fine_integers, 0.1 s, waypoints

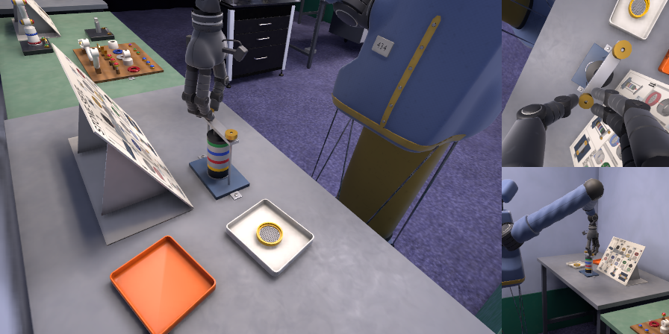R 679 -118 1000, -1 0 -100, 86 50 -1, 21, tips 0 -23 177, 15 19 178, -15 21 178. Base. Camera 968 431 1347, -47 -60 -65, -82 56 8
67887,-11763,100022,-15610,-27138,33,2064,0,-2301,17719,1517,1930,17838,-1517,2096,17813,0,0,0

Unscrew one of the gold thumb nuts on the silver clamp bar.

67913,-11785,100035,-15342,-27274,12,1694,0,-2244,17579,1517,1429,17800,-1517,1855,17767,-4,-10,3
